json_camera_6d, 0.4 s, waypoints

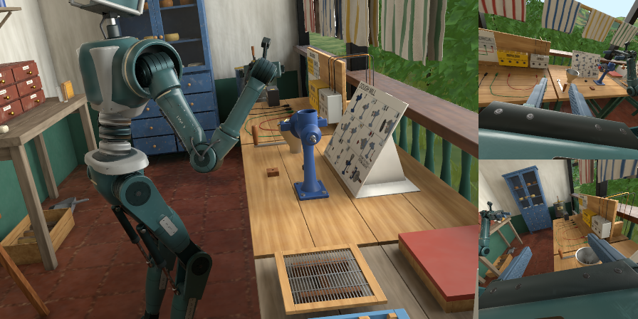R 73 -291 1431, 2 -19 98, 99 -11 -4, 110. L -315 -420 1939, 96 13 -25, -28 35 -90, 43. Base. Camera 560, -11 -94 -33
{"right": {"position": [0.073, -0.291, 1.431], "rotation": [-0.114, -0.975, -0.190, 0.993, -0.108, -0.041], "gripper": 0.110}, "left": {"position": [-0.315, -0.420, 1.939], "rotation": [0.030, -0.930, -0.367, -0.279, 0.345, -0.896], "gripper": 0.043}, "base": [0.000, 0.000, 0.000]}

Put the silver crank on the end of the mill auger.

{"right": {"position": [0.073, -0.288, 1.453], "rotation": [-0.061, -0.988, -0.143, 0.994, -0.047, -0.097], "gripper": 0.070}, "left": {"position": [-0.315, -0.420, 1.940], "rotation": [0.030, -0.930, -0.367, -0.279, 0.345, -0.896], "gripper": 0.043}, "base": [0.000, 0.000, 0.000]}
